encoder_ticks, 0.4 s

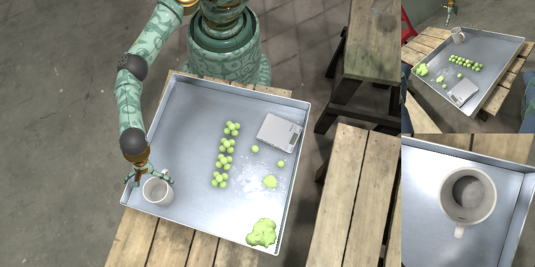R joints 83 64 -43 60 62 -83 107, 522 -510 168, 32 -18 -93, -48 -88 1, 83, tips 0 -67 84, 0 67 86. L joints 77 42 2 99 126 -100 46, 406 181 411, -1 -96 -28, -94 10 -33, 83, tips 0 50 96, 0 -49 97. Torso joints 61. Camera 801 -388 982, -39 8 -92, 45 89 -11
2989,2780,1559,2729,2751,1104,3260,83,0,-67,84,0,67,86,2927,2528,2070,3178,3478,906,2570,83,0,50,96,0,-49,97,61

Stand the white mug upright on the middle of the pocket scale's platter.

2974,2773,1559,2718,2750,1124,3258,83,0,-62,88,0,60,90,2927,2527,2070,3178,3478,906,2570,83,0,50,96,0,-49,97,61
